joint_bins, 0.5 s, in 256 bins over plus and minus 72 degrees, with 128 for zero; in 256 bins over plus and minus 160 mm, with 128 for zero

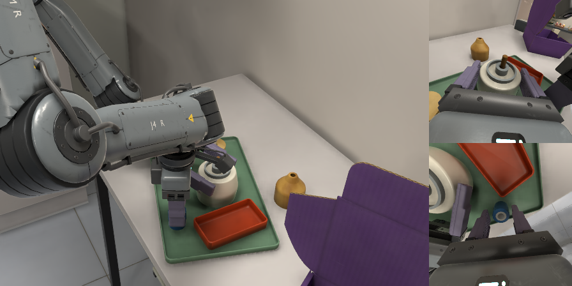R joints 21 32 -71 94 -58 -54 -58, 264 -129 44, 0 0 -100, 3 -100 0, 48. L joints -21 -10 -15 65 -15 25 155, 344 -46 63, 86 -46 -23, -48 -88 0, 84. Torso joints 726. Base. Camera 319 -773 704, 1 79 -61, 100 1 4

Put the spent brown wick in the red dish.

156 128 88 129 135 144 152 131 128 128 128 128 128 128 128 193 128 128 128 128
